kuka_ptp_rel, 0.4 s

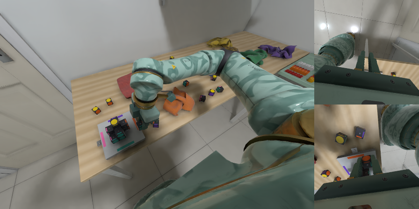R joints 94 37 -81 131 -131 106 149, 397 -86 85, 1 17 -99, -100 0 -1, 26. L joints 90 75 -52 136 158 -140 21, 373 311 182, -1 0 -100, 100 -8 -1, 12. Torso joints 187. Base. Head -30 52. Camera 202 -37 451, 53 -31 -79, -50 -87 0

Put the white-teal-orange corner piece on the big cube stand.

R: PTP_REL {A1 -2.78, A2 0.61, A3 -2.04, A4 -0.07, A5 -2.68, A6 -2.17, A7 -0.01}
R: GRIP(0.0)
